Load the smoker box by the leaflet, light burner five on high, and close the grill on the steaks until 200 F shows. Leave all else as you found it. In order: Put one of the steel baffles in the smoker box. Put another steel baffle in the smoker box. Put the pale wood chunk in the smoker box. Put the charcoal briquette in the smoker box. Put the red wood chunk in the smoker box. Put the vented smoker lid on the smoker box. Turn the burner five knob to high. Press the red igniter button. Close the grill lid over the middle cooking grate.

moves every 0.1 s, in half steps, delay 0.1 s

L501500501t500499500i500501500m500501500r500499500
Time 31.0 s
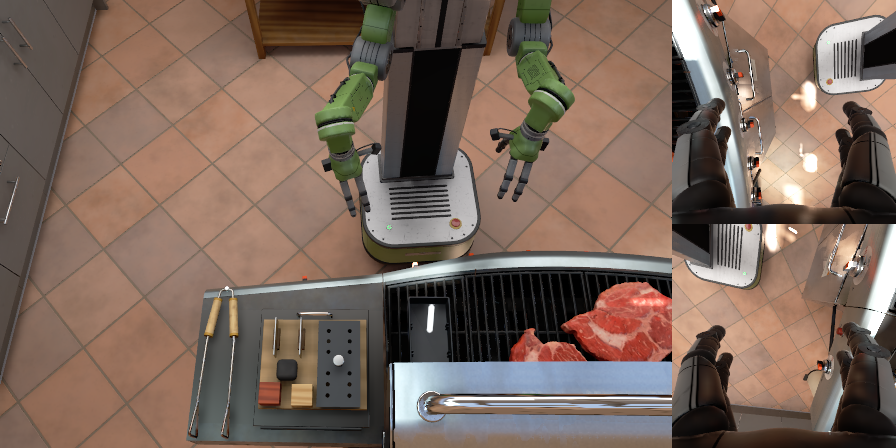C565 R494827430512599494528490404126t518426647i518574647m482574647r482426647e508793502 L592827438482597486512516598126t518574647i518426647m482426647r482574647e608795518

R492502500500496506500t500506500i500494500m500494500r500506500 L497512500503506497500t500494500i500506500m500506500r500494500
R479506497501492514500t500512500i500489500m500489500r500511500e500496500 L496532499505514491500t500488500i500512500m500512500r500488500
R463510493501486525500t500511500i500489500m500489500r500511500e500496497 L493556493508524486500t500489500i500511500m500511500r500489500
R449514488501482534500t500509499i500490499m500490499r500510499e498500496 L490572491509532481500t500491500i500511500m500511500r500489500
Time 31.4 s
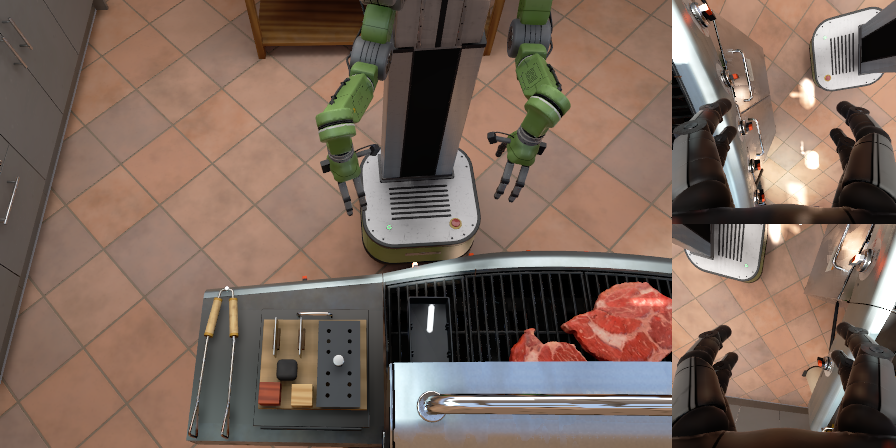C565 R490829429503600495533494406110t518437647i518563647m482563647r482437647e508792502 L592833437486599491521511597110t518563647i518437647m482437647r482563647e608795515

R443518485500478538500t500506500i500489500m500489500r500511500 L487578491512536478500t500494500i500511500m500511500r500489500
R441514481500476541500t500505500i500489500m500489500r500511500 L484574491512540478500t500495500i500511500m500511500r500489500
R443510480499476543500t500505500i500488500m500488500r500512500 L480568492512540478500t500495500i500511500m500511500r500489500
R445504477499474543500t500507500i500489500m500489500r500511500 L479560494511542480500t500493500i500511500m500511500r500489500
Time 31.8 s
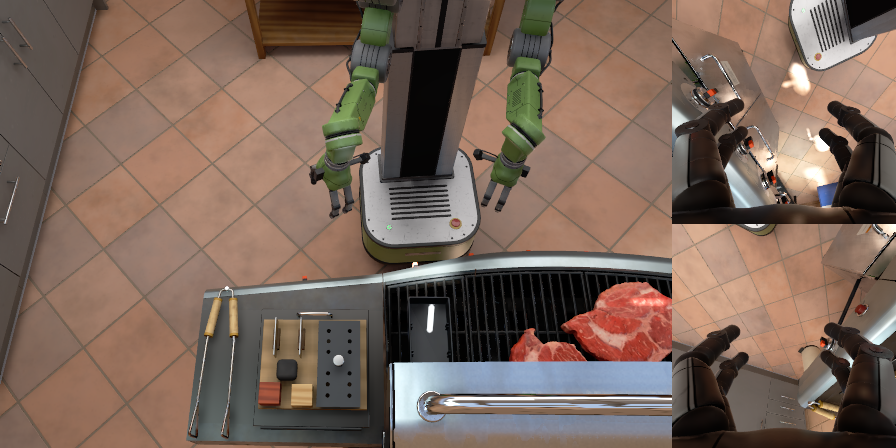C565 R477832425477597494548506413089t518445647i518550647m482550647r482450647e508794500 L589849435501600502548497588089t518555647i518450647m482450647r482550647e607798508

R451500474500474541500t500508500i500489500m500489500r500511500 L476552497511542483500t500492500i500511500m500511500r500489500
R452494469500474541500t500508500i500488500m500488500r500512500 L473546500511542483500t500492500i500512500m500512500r500488500
R456490465499474540500t500509500i500488500m500488500r500512500 L473542502509542484500t500491500i500512500m500512500r500488500
R462488462497472538500t500509500i500488500m500488500r500512500 L470538505509542484500t500491500i500512500m500512500r500488500
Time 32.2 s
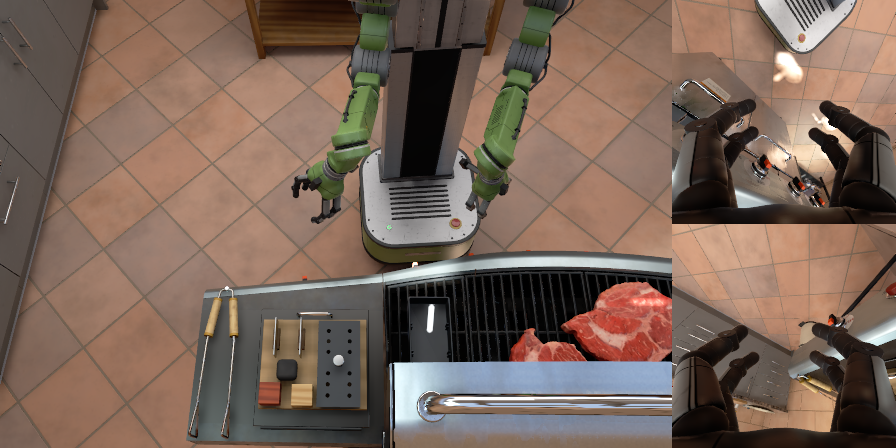C565 R466831418452587488560522423064t518455647i518536647m482536647r482464647e508797499 L584860435516598508571483569064t518545647i518464647m482464647r482536647e604799501

R466484460497472538500t500509500i500488500m500488500r500512500 L469534510511544485500t500491500i500512500m500512500r500488500
R473480459499470540500t500511500i500487500m500487500r500513500 L469530510511544485500t500489500i500506500m500506500r500494500
R478476456499470540500t500512500i500493500m500493500r500507500 L471528514509544487500t500488500i500506500m500506500r500494500
R482474451497470538500t500512500i500494500m500494500r500506500 L468526517509544487500t500487500
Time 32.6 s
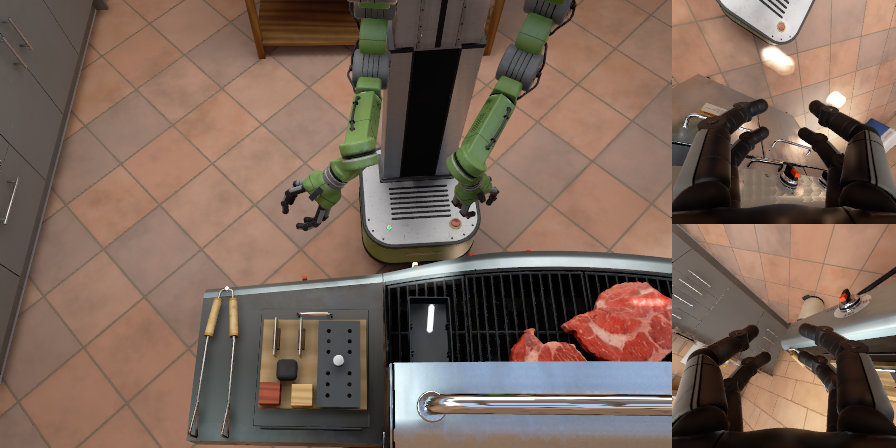C565 R459827409434571476566539436037t518469647i518522647m482522647r482478647e508799499 L578866437530595508586470542040t518531647i518475647m482475647r482525647e600799496

R488474451497470538500t500512500i500496500m500496500r500504500 L470524518511544485500t500496499i500509498m500509498r500491498
R492474449497470538500t500504499i500492498m500492498r500508498 L471522520511542485500t500488496i500521493m500521493r500479493
R499474448497468538500t500512495i500479492m500479492r500521492 L473522521511544488500t500496499i500503499m500503499r500497499
R505470447499468537500t500502500i500499500m500499500r500501500 L474520525511544488500t500499501i500493502m500493502r500507502
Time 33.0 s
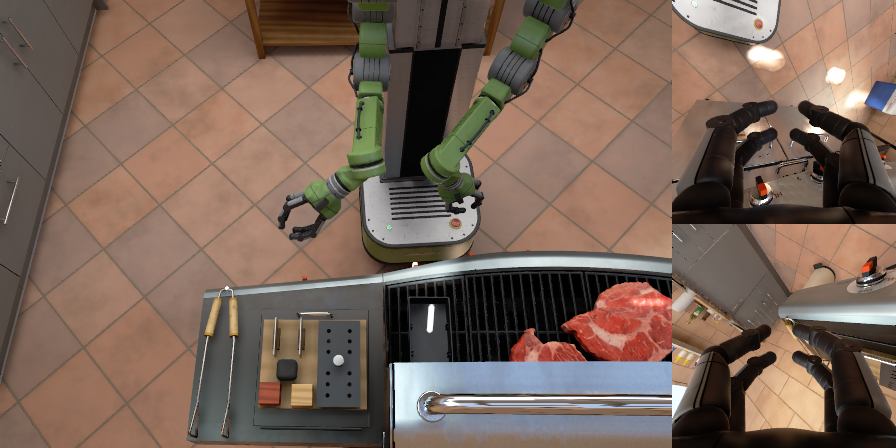C565 R457821397425552460566557450015t518481645i518511644m482511644r482489644e508801498 L572871440541591504590458511014t518519645i518489643m482489643r482511643e595799495

R513472447499468537500t500507499i500494498m500494498r500506498 L477520528512544487500
R519474447499468537500t500498502i500511503m500510503r500490503 L477518525511542485500
R523474445499466537500i500508502m500508502r500492502 L480518525511544485500
R528476447500466535500 L483518525511544485500e483496504
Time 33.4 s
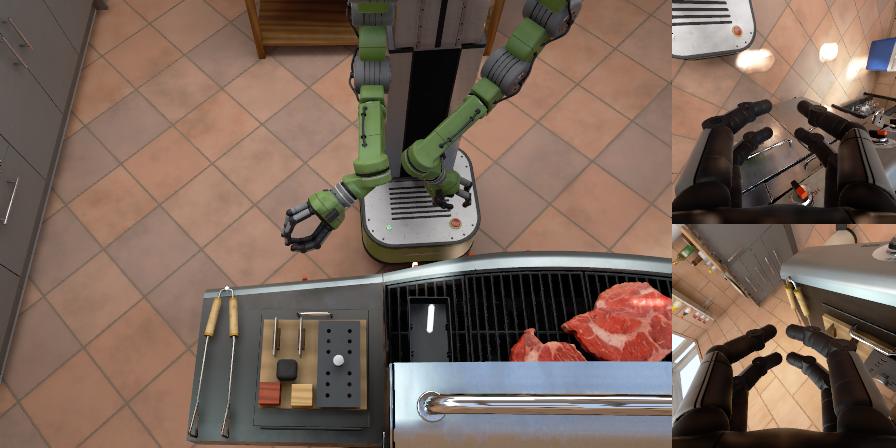C565 R460815385424533443558573465016t518483646i518515645m482514645r482486645e509803497 L567875445551586496583449479028t518522647i518478647m482478647r482522647e591799495

R533480449500466535500 L485518525511544485500e485496505
R538484450500466535500 L485516525511542485500e485496508
R539488452501466534500 L487516526511542485500
R541488453501466534500 L490514523511544485500
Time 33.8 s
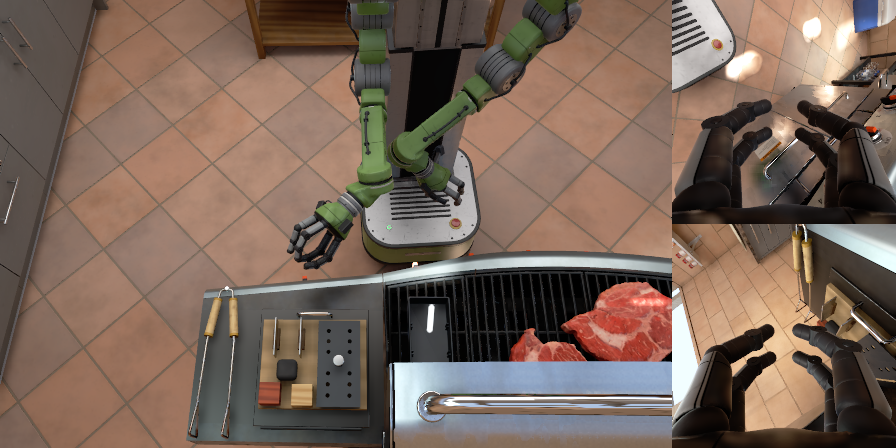C565 R467812374433516427546586478019t518482646i518517646m482518646r482482646e509804496 L564879449558580486567443452028t518522647i518478647m482478647r482522647e588798496

R542496454504466534500 L492516523511544485500
R542500457506464535500 L492514520509542484500
R539504460506464535500 L494514519511542483500
R535510465507466534500 L495514517511542483500
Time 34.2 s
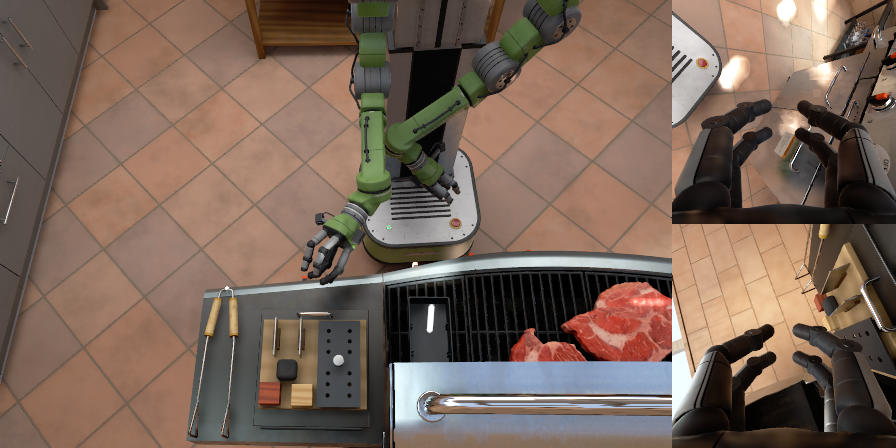C565 R475811364450505414527596490019t518482646i518518646m482518646r482482646e509805495 L563882453561574473541441430028t518522647i518478647m482478647r482522647e586799499

R531514466508466532500 L495514517509544481500
R524516471510466534500 L496514516508544483500
R517518472513466533500 L496514513508542483500
R512514475514466532500 L498512511508542480500
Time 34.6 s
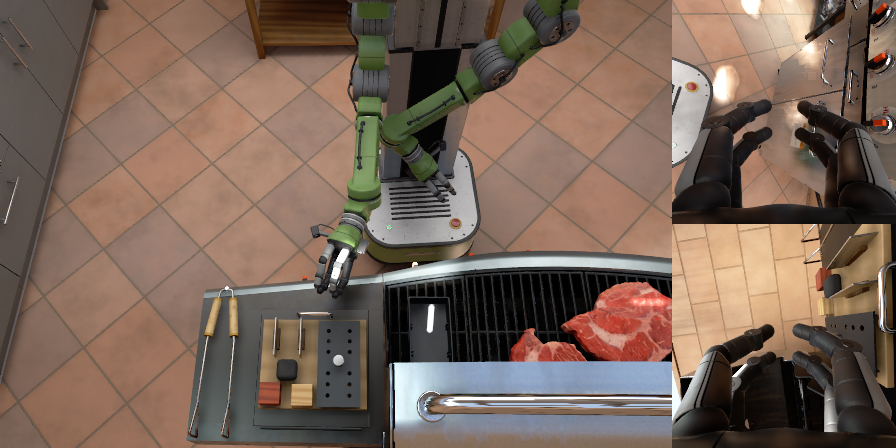C565 R481815356471503404504600501020t518482646i518518646m482518646r482482646e508805493 L561885455560568458509443419028t518522647i518478647m482478647r482522647e585800501

R508510480515466531500 L496512510508542480500
R508506486517466529500 L498514509508542480500
R511502491518464528500 L496512507506542481500
R514500497519464526500e485426475 L496512507506542481500e506506508
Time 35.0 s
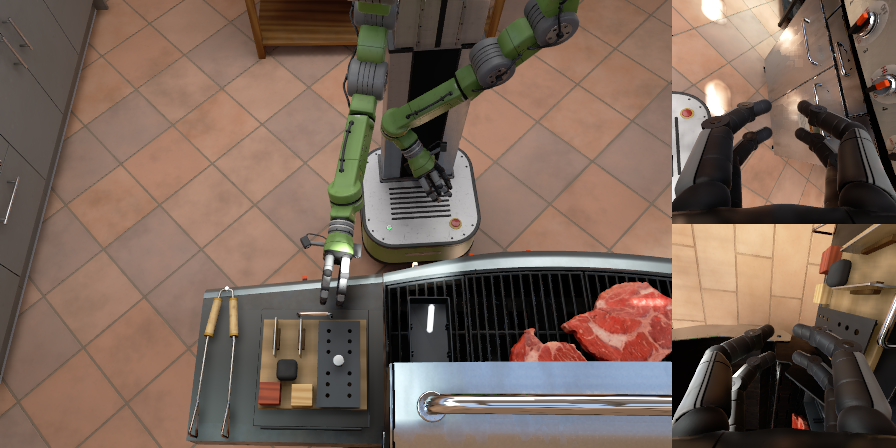C565 R484817352493510401482598511020t518482646i518518646m482518646r482482646e505792487 L560887456555562444476448418028t518522647i518478647m482478647r482522647e585801504

R516500504521464525500e491462486 L496512507506542479500e505500513
R519500509524466525500e491492495 L493512507506542479500e503500511
R519502518526466524500e496504499 L493514507505544480500e509502511
R518500525526468524500 L493514505505542480500e512504511
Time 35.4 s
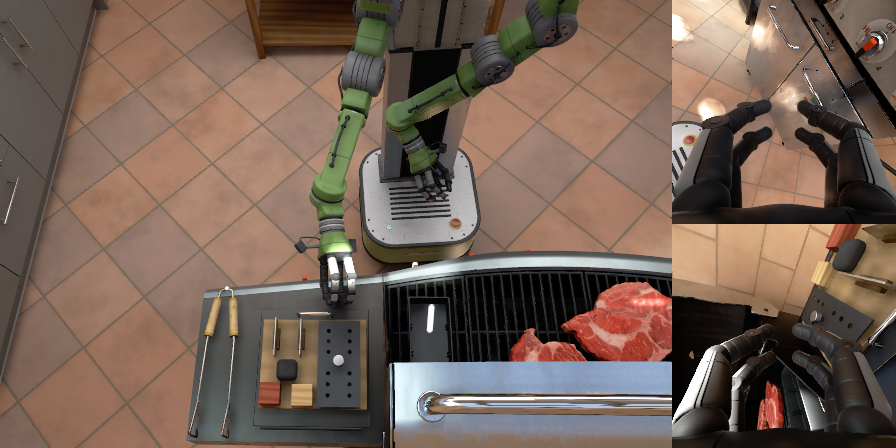C565 R488818354514527405462590520020t518482646i518518646m482518646r482482646e503788486 L558890457545557431445457428028t518522647i518478647m482478647r482522647e586801506

R515502531526468524500 L492514506505542480500
R514504535526470524500 L490512507503542479500
R510502539528470526500 L492514509503542479500
R507502545528472526500 L490514507503542479500
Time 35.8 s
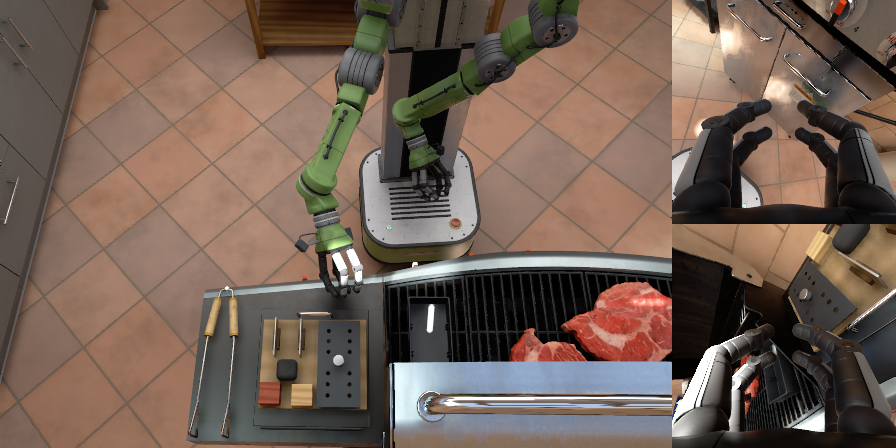C565 R490820361526548416442577525020t518482646i518518646m482518646r482482646e502783485 L556893458531553421420470448028t518522647i518478647m482478647r482522647e588803508

R501502550529474527500 L489514509503542479500
R496502554530474530500e497484497 L488514510502542477500
R488498557530476530500e497496497 L488514510502542477500
R483496560531478528500e496502496 L486514512502542477500e512504505
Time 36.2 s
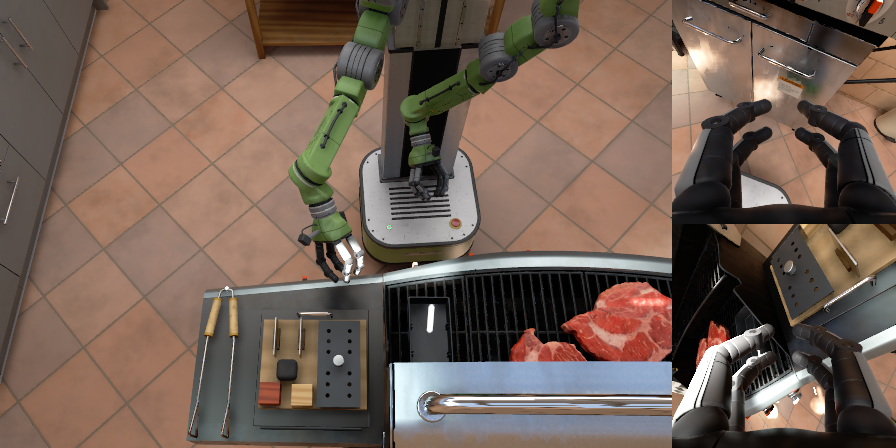C565 R489821372528569433423558528020t518482646i518518646m482518646r482482646e501779485 L553896460515550415405485474028t518522647i518478647m482478647r482522647e591804510

R474492563532480530500e495502493 L486514512502538480500e510500504
R469488566531480531500e495500493 L486512512502534483500e510502504
R464484568531482531500e497502492 L493510510501526487500e511502502
R459478571532482533500e494504489 L496506507500516492500
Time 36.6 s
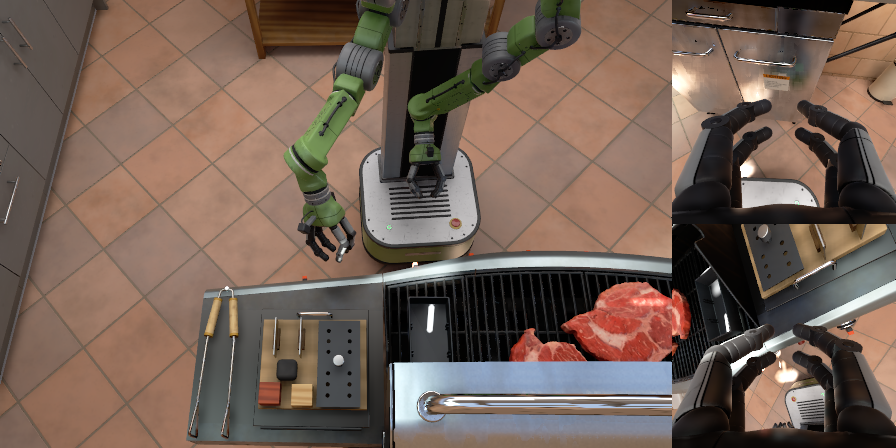C565 R482820386518587454410533527020t518482646i518518646m482518646r482482646e501780485 L550898462501550413400498498028t518522647i518478647m482478647r482522647e593804510

R455476570532484533500e495504487 L499502504500508497500
R452472567531488531500e495502487 Le508500500
R457472558527490527500e495498490
R468478547521492522500e498492493
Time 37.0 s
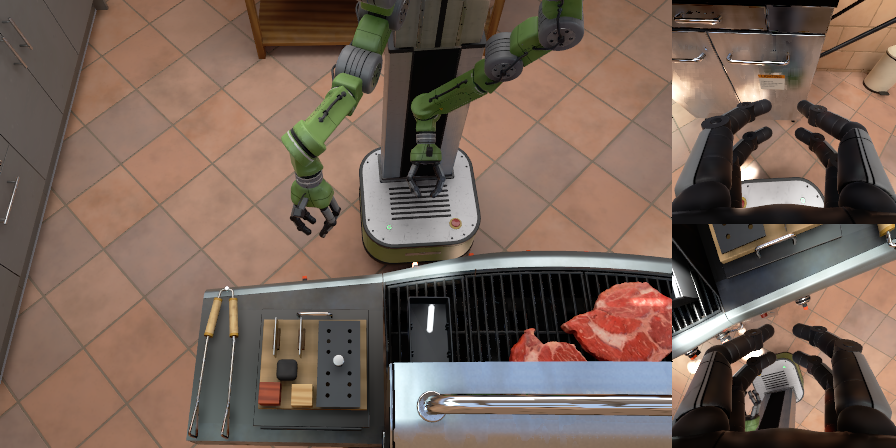C565 R471815401501596474403507524020t518482646i518518646m482518646r482482646e500781484 L549899462499550413400500501028t518522647i518478647m482478647r482522647e594804510

R481484529513494512500e498490496
R495492512506496505500
hold
hold
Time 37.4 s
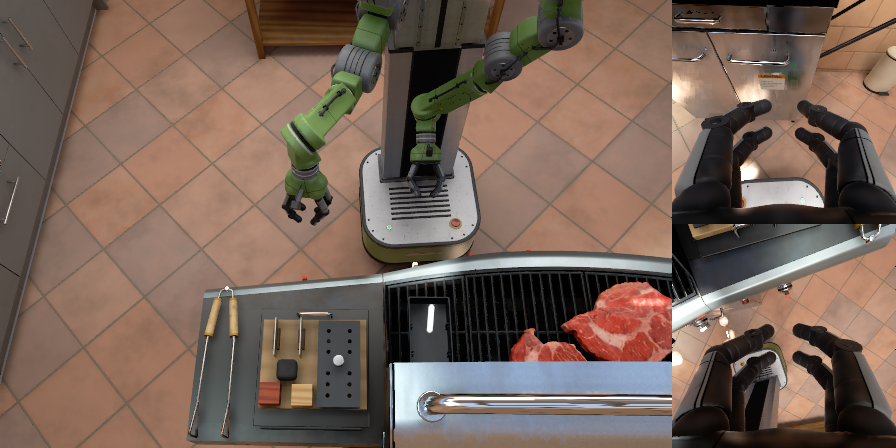C565 R468814404495598479402500522020t518482646i518518646m482518646r482482646e500780483 L549899462499550413400500501028t518522647i518478647m482478647r482522647e594804510

hold
hold
R503498503
R504498504
hold
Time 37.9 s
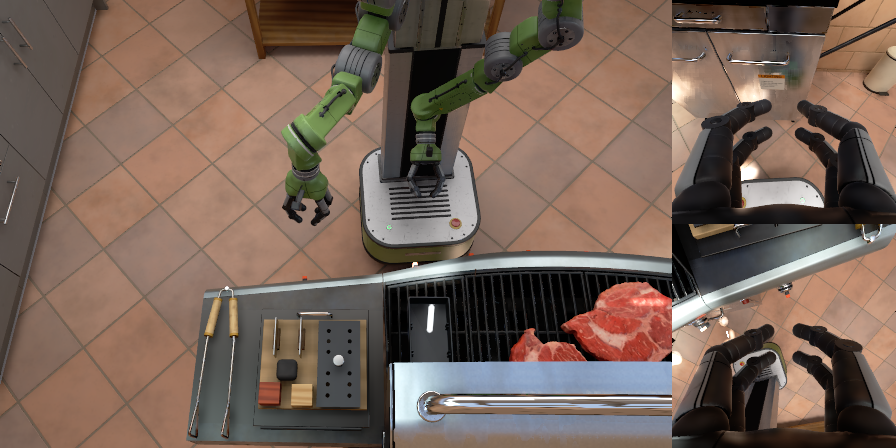C565 R469814404496598479402500521020t518482646i518518646m482518646r482482646e500780483 L549899462499550413400500501028t518522647i518478647m482478647r482522647e594804510

R504498501
hold
hold
L501500501
R502510504e500512500 L500510503e499510501
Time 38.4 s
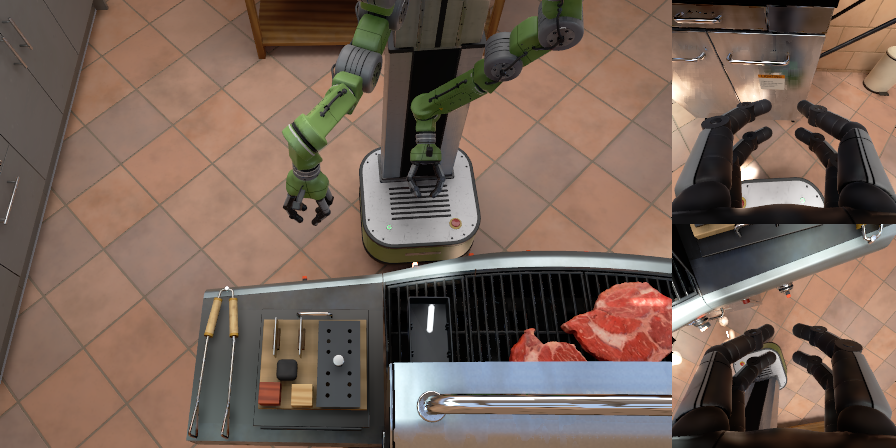C565 R469814404496598479402500521020t518482646i518518646m482518646r482482646e500780483 L549899462499550413400500501028t518522647i518478647m482478647r482522647e594804510

R502526504e500530500 L500526503e499526501
R501542501e499544499 L501542501e500544500
R501548501e500550497 L503552500e500550500
R501550501e500550500 L503552500e500550500
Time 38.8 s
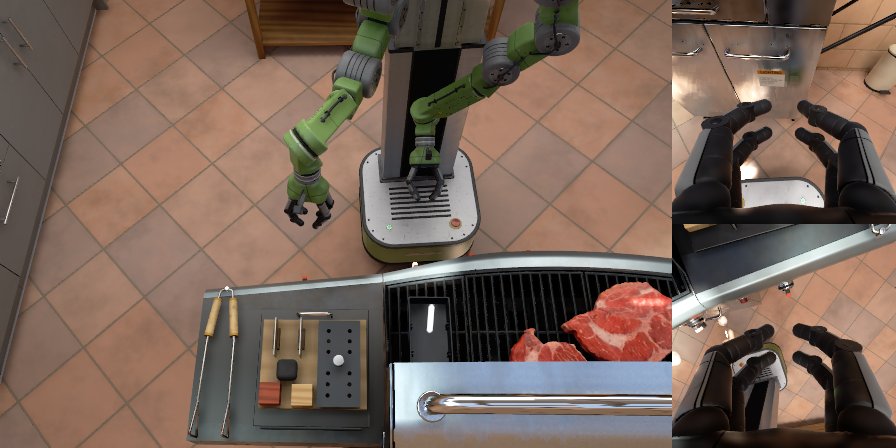C565 R469822404496598480402500521020t518482646i518518646m482518646r482482646e500788483 L549907462499550413400500501028t518522647i518478647m482478647r482522647e593812510

R501542501e500544500 L501542501e503544500
R501526501e499530499 L500526503e503530500
hold
hold
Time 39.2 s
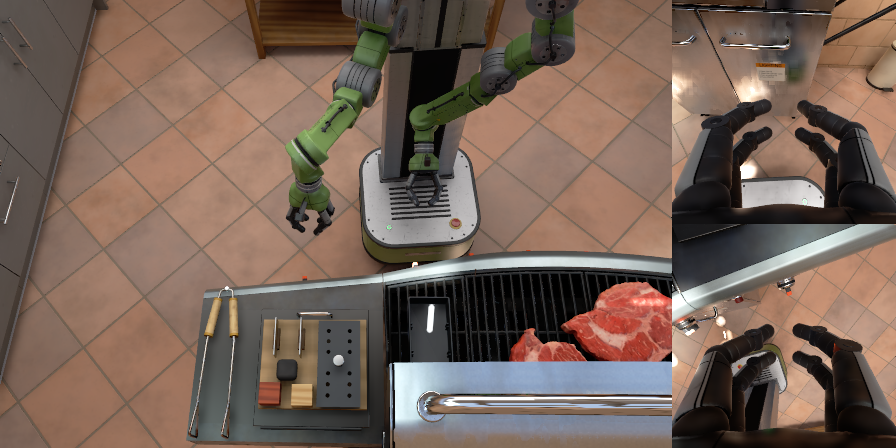C565 R469828404496598479402500521020t518482646i518518646m482518646r482482646e500794483 L549913462499550413400500501028t518522647i518478647m482478647r482522647e594818510

hold
hold
hold
B504496503
B512489509
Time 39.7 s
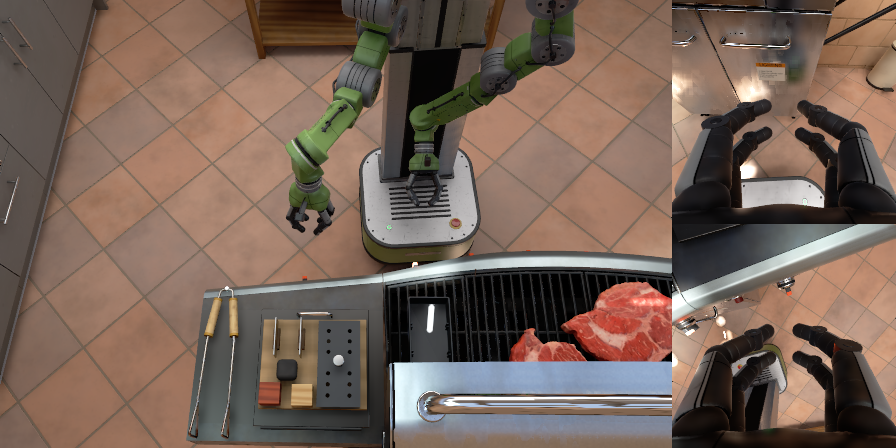C565 R469828404496598479402500521020t518482646i518518646m482518646r482482646e500794483 L549913462499550413400500501028t518522647i518478647m482478647r482522647e593818510

B523480517
B533471523
B541464528
B547460532
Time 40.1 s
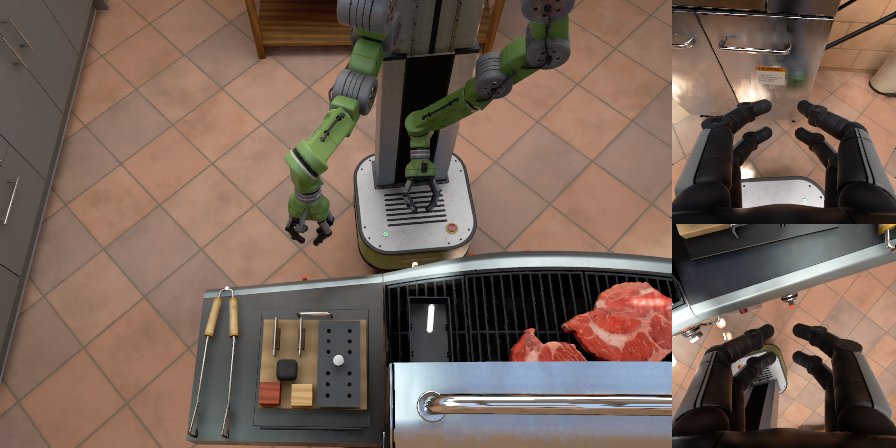C565 R468827390496598479401500516020t518482646i518518646m482518646r482482646e492794467 L545912452503550413400499496028t518522647i518478647m482478647r482522647e584818500

B550458535
B549459535
B545461533
B539466528
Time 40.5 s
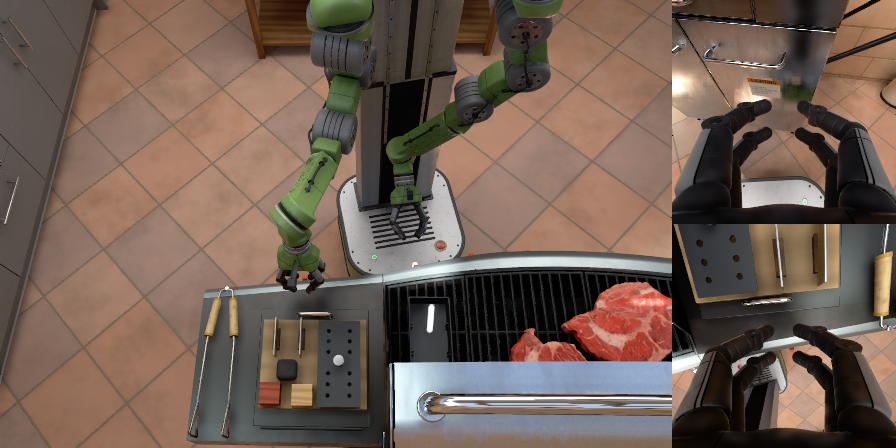C565 R464828359499598479400500507020t518482646i518518646m482518646r482482646e483794440 L535913429512550414401500486028t518522647i518478647m482478647r482522647e571818481

B532473522
B522481515
B511490508
hold
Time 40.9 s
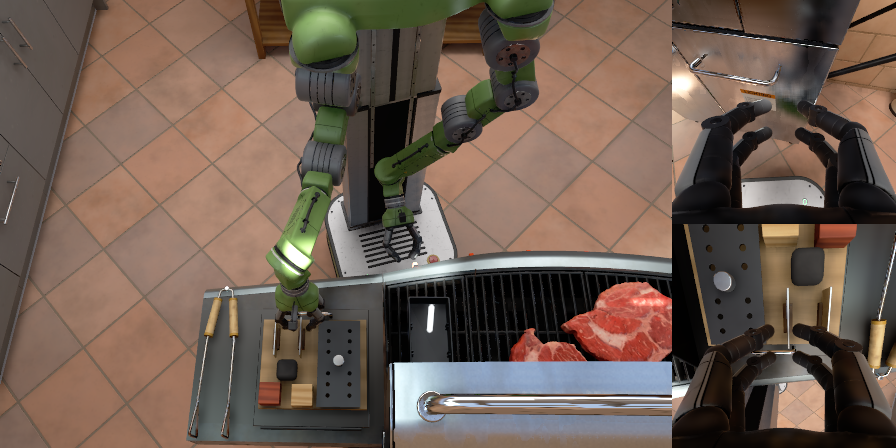C565 R465828342500598479400500501020t518482646i518518646m482518646r482482646e479794426 L532913415517550415402500481028t518522647i518478647m482478647r482522647e565818472

hold
hold
hold
hold
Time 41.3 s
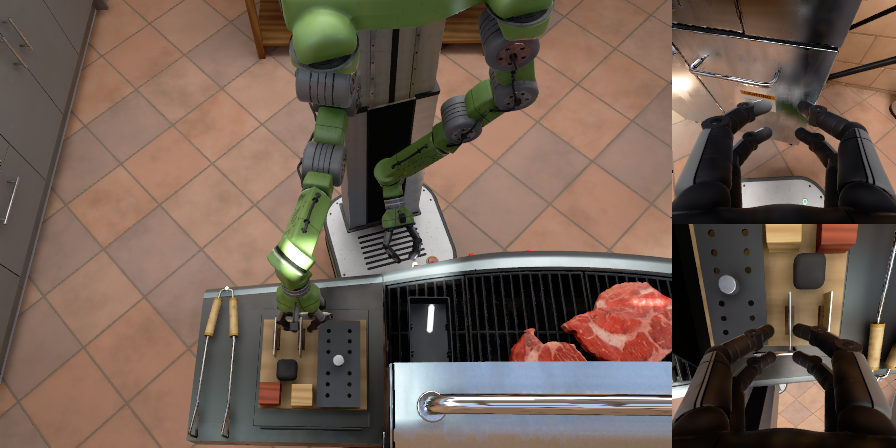C565 R466827343500598479400500501020t518482646i518518646m482518646r482482646e479794426 L532913416517550415402500480028t518522647i518478647m482478647r482522647e565818472

hold
hold
hold
hold
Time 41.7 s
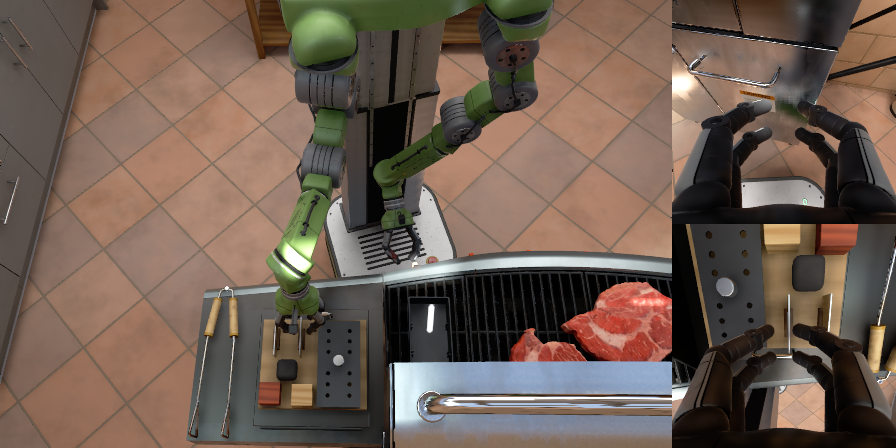C565 R465828342500598479400500501020t518482646i518518646m482518646r482482646e479794426 L532913415517550415402500480028t518522647i518478647m482478647r482522647e565818472

R498510493506500500500
R495524479513500501500t500504499i500494498m500494498r500506498
R492536471518502501500t500501500i500499500m500499500r500501500
R490538469518502501500t500504499i500494498m500494498r500506498
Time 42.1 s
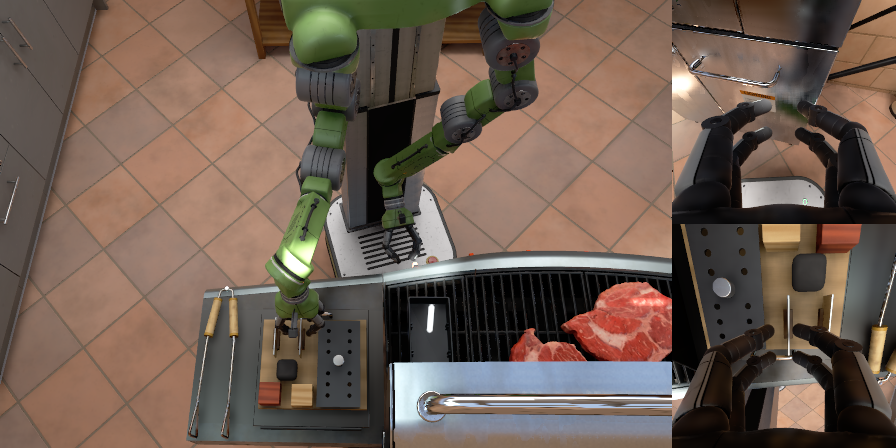C565 R464831340500599485400500501015t518484646i518515645m482515645r482485645e478793419 L532913416517550415402500480028t518522647i518478647m482478647r482522647e565818472

R493538478t500498501i500502501m500502501r500498501
R498534490504500501500t500503499i500495499m500495499r500505499
R500528500t500498501i500503502m500503502r500497502
R502520504t500499501i500503501
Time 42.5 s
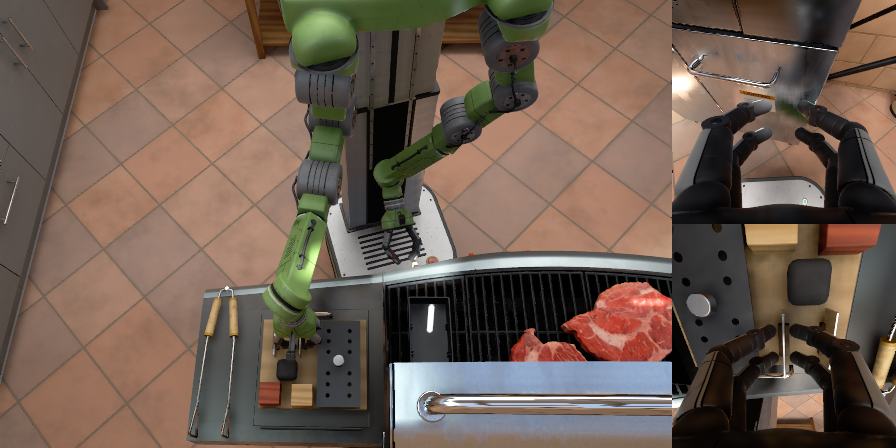C565 R463839335500600493400500502012t518485646i518513645m482513645r482487645e477793414 L532913415517550415402500480028t518522647i518478647m482478647r482522647e565818472

Rt500498501r500497501
hold
hold
hold
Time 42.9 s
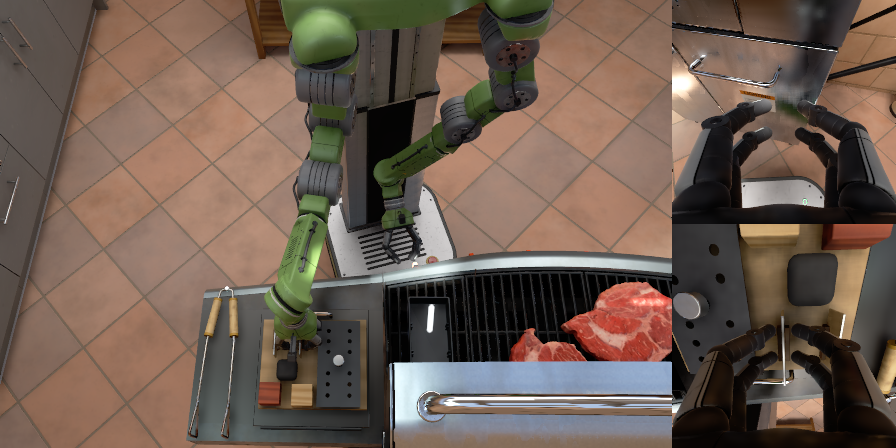C565 R463841336500600493400500502017t518483647i518517646m482516647r482484647e477794414 L532913415517550415402500480028t518522647i518478647m482478647r482522647e565818472

Rt500503500i500497500m500496500r500503500
Rt500505500i500495500m500494500r500505500
Rt500505500m500494500r500505500
Rt500505500i500495500m500494499r500505500
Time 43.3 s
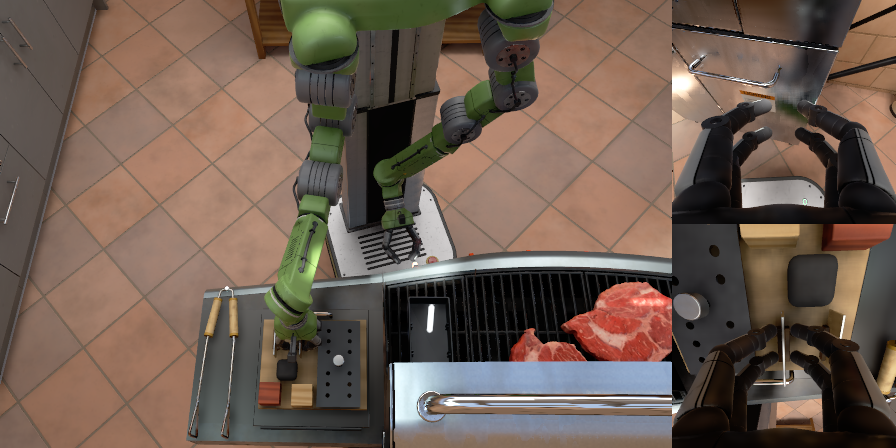C565 R463841336500600493400500501011t518487647i518513647m482512647r482487647e477794415 L532913415517550415402500480028t518522647i518478647m482478647r482522647e565818472

Rt500505500i500495500m500494499r500505500
Rt500505500i500495500m500494500r500505500
Rt500503500i500495500m500499500r500505500
Rt500502499i500498499m500498499r500503499
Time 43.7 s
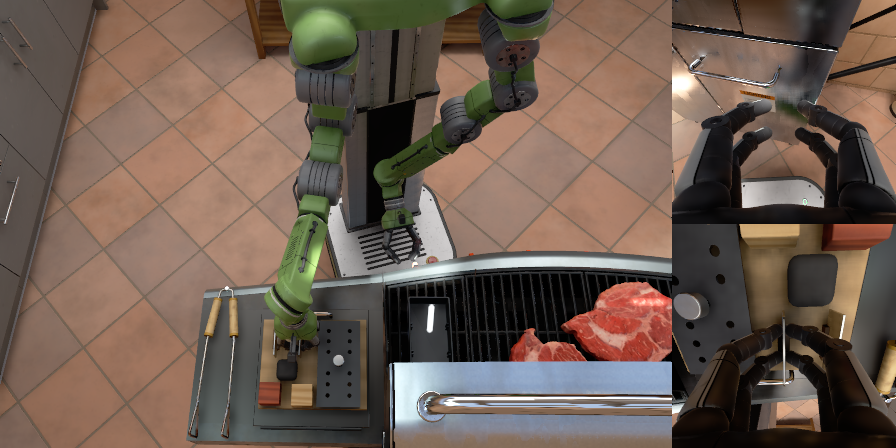C565 R463841336500600493400500501001t518492647i518509647m482508647r482491647e477794415 L532913415517550415402500480028t518522647i518478647m482478647r482522647e565818472

Rt500512494i500484492m500482491r500517491
Rt500522487i500470481m500468480r500531480
R500494503t500527482i500462473m500461471r500538472
R500482503
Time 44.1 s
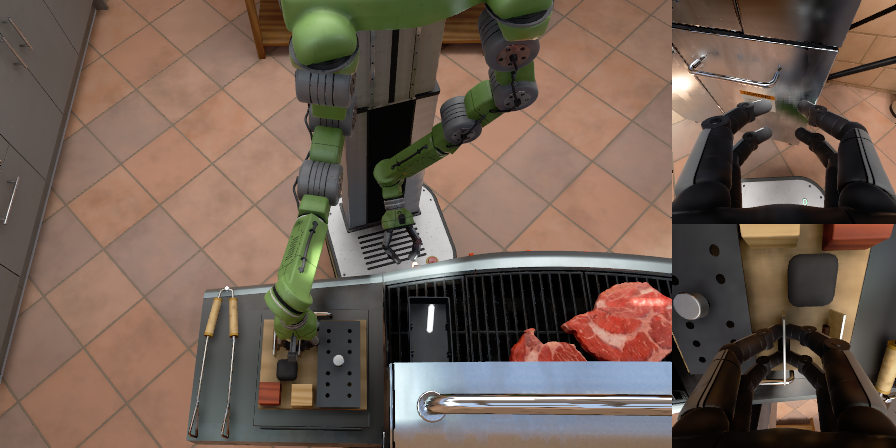C565 R463841336500600493400500501000t518494646i518507646m482506646r482494646e477794415 L532913415517550415402500480028t518522647i518478647m482478647r482522647e565818472

R501468501m500462472r500537473
R506452503t500525484
R513442504500496500500
R527438503496484499500
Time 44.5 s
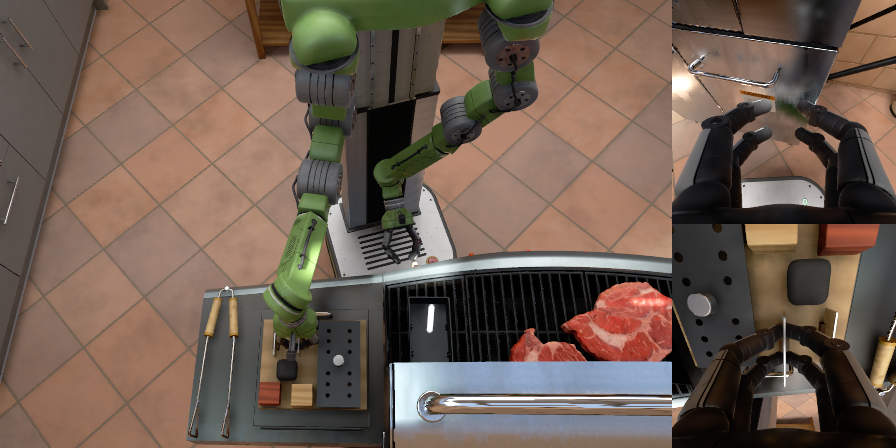C565 R463834336500600492400500501000t518495646i518507646m482506646r482494646e477790414 L532913415517550415402500480028t518522647i518478647m482478647r482522647e565818472

R543442501491470498500
R551446501490464496500e510492507
R557448501490462496500e511498502
R558450502488462495500e511500500
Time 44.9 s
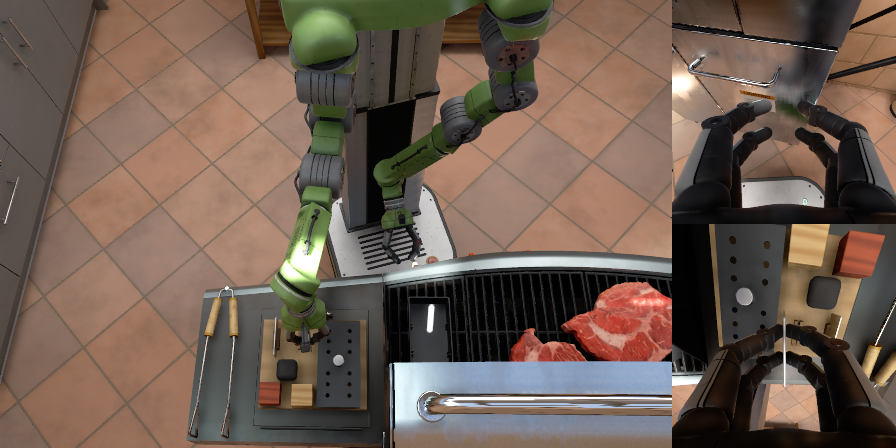C565 R472823335503599487402501481000t518495646i518507646m482506646r482494646e480788415 L532913415517550415402500480028t518522647i518478647m482478647r482522647e565818472

R559450500488462495500e511494500
R559452500490464496500e511490500
R561454499490464496500e511494494 Le500498500
R562464500493462496500
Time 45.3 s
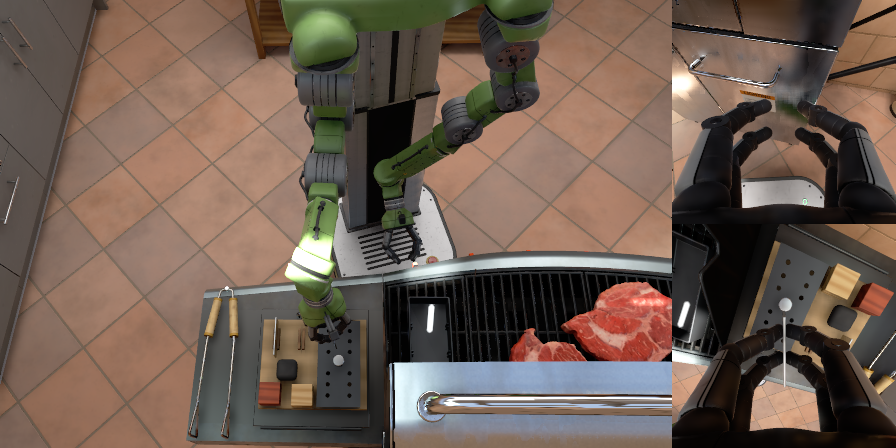C565 R484813335510598481410500455000t518495646i518507646m482506646r482494646e482787415 L532913415517550415402500480028t518522647i518478647m482478647r482522647e566819472

R564472502494462497500
R568478500497460497500
R571484500499460499500
R571490500499460499500
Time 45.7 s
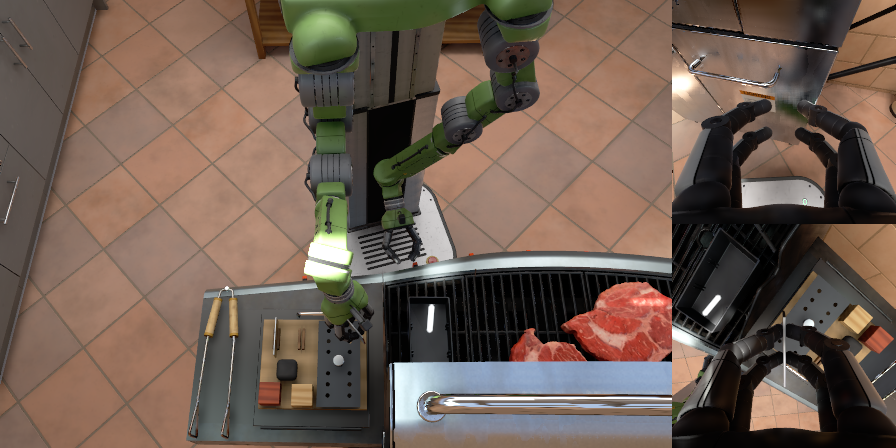C565 R498808334517597481426500432000t518495646i518507646m482506646r482494646e485784413 L532913415517550415402500480028t518522647i518478647m482478647r482522647e565819472

R571494500500462500500
R571498500500462500500
R571500500500460500500
R568510497500460500500
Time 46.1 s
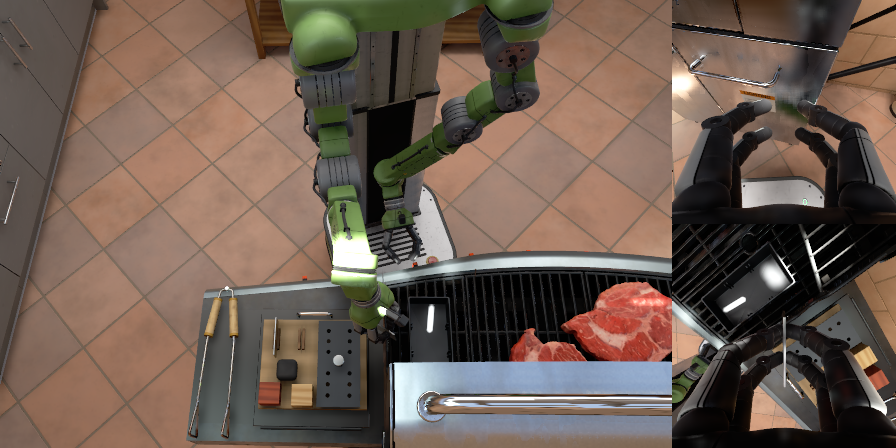C565 R513807333521597487448500415000t518495646i518507646m482506646r482494646e490782409 L532913415517550415402500480028t518522647i518478647m482478647r482522647e565819472

R566522496501462501500
R566544493502464507500e532498478
R567564489501466514500
R563576488501468517500
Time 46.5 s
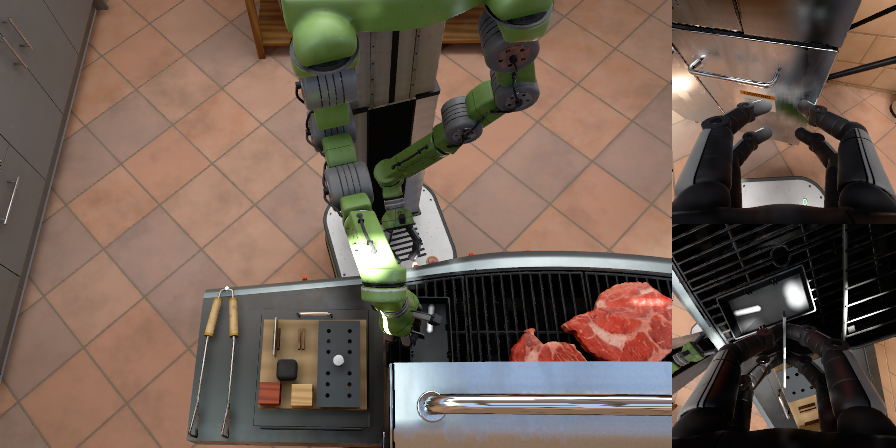C565 R527814332520598494473500404000t518495646i518507646m482506646r482494646e496782404 L532913415517550415402500480028t518522647i518478647m482478647r482522647e565818472

R556578486501470517500
R545566490501474514500
R534550493499480510500
R521532498499488507500
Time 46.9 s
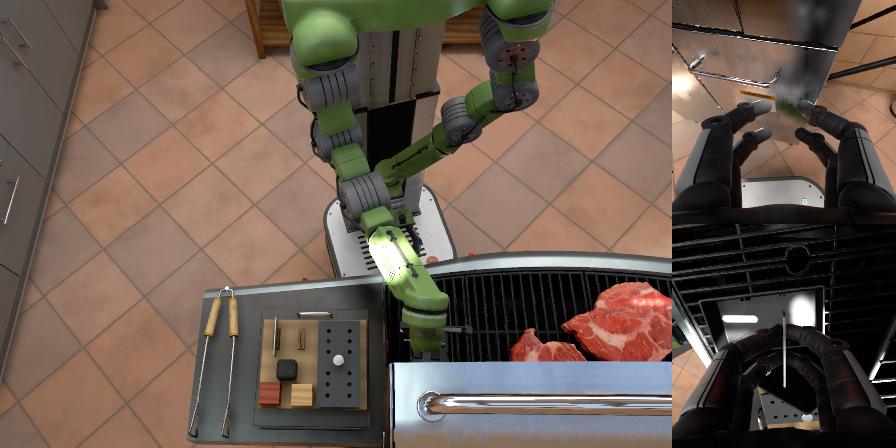C565 R537829329509600499493500400000t518495646i518507646m482506646r482494646e504787398 L532913415517550415402500480028t518522647i518478647m482478647r482522647e565818472

R511518500499494504500
R504506501
hold
hold
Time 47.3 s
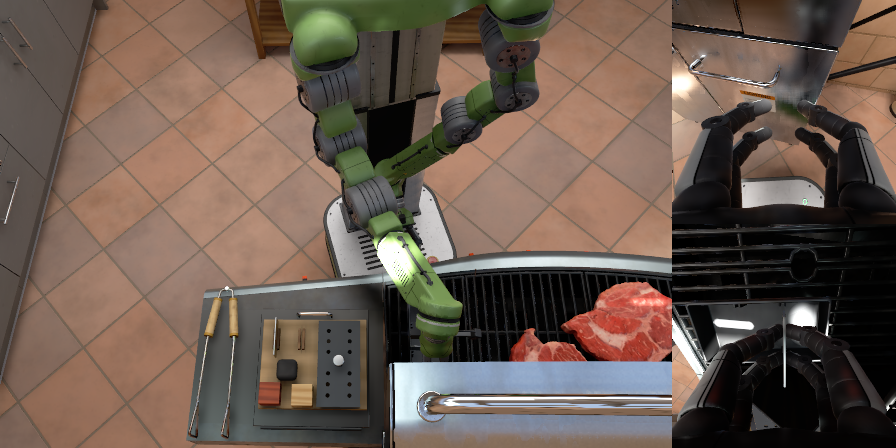C565 R539833328507600500498500400000t518495646i518507646m482506646r482494646e505787398 L532913416517550415402500480028t518522647i518478647m482478647r482522647e565818472

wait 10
R499498501
hold
hold
hold
R502500504500498500500
R504502504497496500500
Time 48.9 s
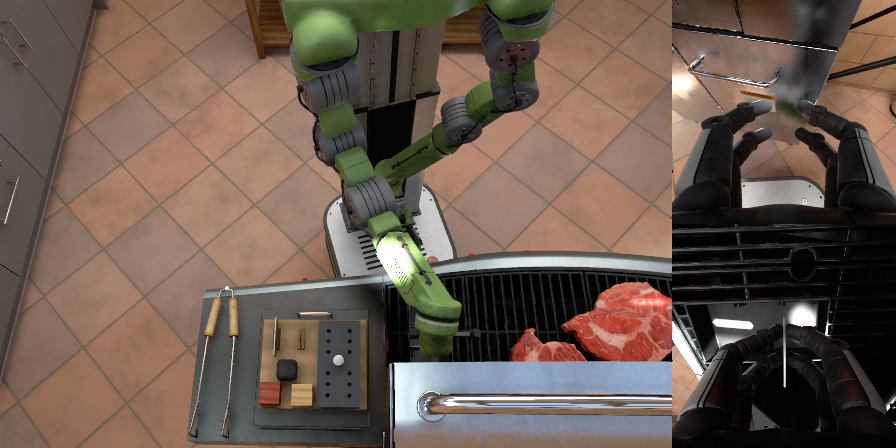C565 R539833328507600499498500400000t518495646i518507646m482506646r482494646e505788398 L532913415517550415402500480028t518522647i518478647m482478647r482522647e565818472

R509504505497496500500
R510504504497496500500
R506506503
R501508501
